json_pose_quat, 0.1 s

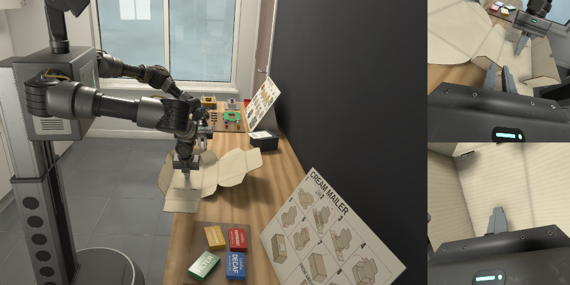R 501 6 17, 6 37 -93, 99 -16 0, 0. L 581 164 81, -1 -91 -42, -100 1 0, 15. Base. Camera 448 -1234 746, 12 90 -41, 99 -11 4
{"right": {"position": [0.501, 0.006, 0.017], "rotation": [0.124, -0.747, -0.637, -0.145], "gripper": 0.000}, "left": {"position": [0.581, 0.164, 0.081], "rotation": [0.383, 0.593, -0.598, 0.380], "gripper": 0.015}, "base": [0.000, 0.000, 0.000]}

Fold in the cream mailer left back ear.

{"right": {"position": [0.500, 0.006, 0.007], "rotation": [0.124, -0.747, -0.637, -0.143]}, "left": {"position": [0.582, 0.167, 0.093], "rotation": [0.421, 0.568, -0.594, 0.384], "gripper": 0.055}}
